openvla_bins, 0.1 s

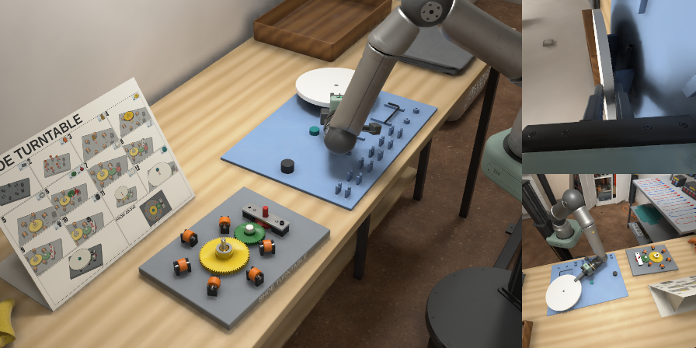R 199 -182 1787, 7 -44 90, -1 90 44, 15. Base. Camera 1003, -1 -79 -61

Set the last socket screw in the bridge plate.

127 125 127 136 128 128 0 128 128 128
